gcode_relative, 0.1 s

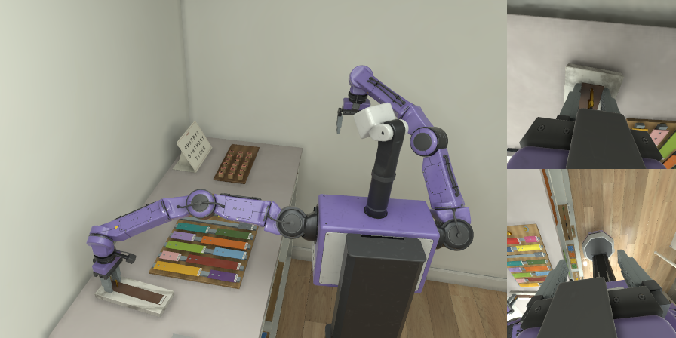R 489 30 1268, 0 0 -100, 0 -100 0, 94. L -9 845 882, 0 0 -100, 97 -23 0, 39. Base. Camera -972 280 1998, 84 7 -54, 9 -100 1

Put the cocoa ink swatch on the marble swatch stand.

T2 G91 G1 X0.0 Y0.3 Z-0.4 A0.0 B0.0 C0.0 S49.0
